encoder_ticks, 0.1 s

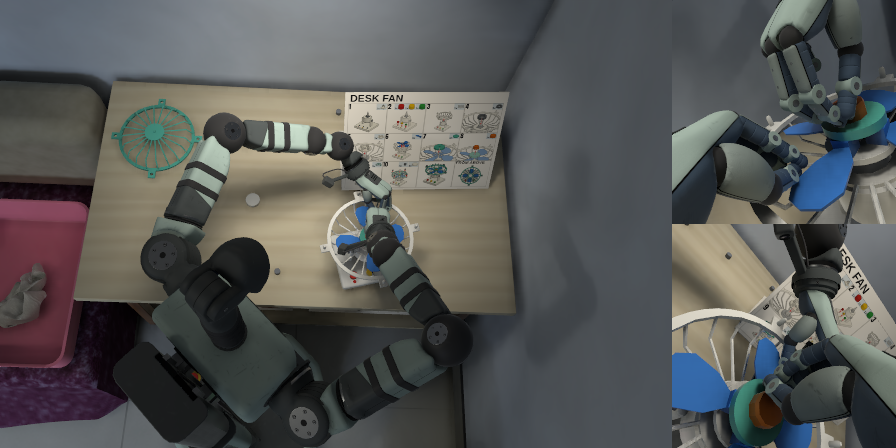R joints 125 21 59 113 36 7 -38, 480 10 183, 2 3 -100, 75 66 3, 0, tips 23 43 98, 19 47 104, 4 45 102, -8 37 46. L joints 102 31 49 79 -11 -42 -62, 534 30 151, -29 -49 -82, -42 84 -35, 0, tips 13 -39 101, 22 -42 105, 4 -40 105, -9 -35 50. Torso joints 702. Base. Camera -7 -260 1580, 29 23 -93, 71 -70 5
3469,2283,2715,3336,2456,2128,1615,0,23,43,98,19,47,104,4,45,102,-8,37,46,3209,2398,2606,2945,1924,1567,1344,0,13,-39,101,22,-42,105,4,-40,105,-9,-35,50,702,0,0,2048

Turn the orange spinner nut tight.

3474,2257,2730,3348,2522,2167,1727,0,16,53,94,17,34,99,4,38,99,-8,36,47,3209,2398,2606,2945,1924,1568,1344,0,13,-49,96,19,-35,102,3,-34,101,-8,-36,48,702,0,0,2048
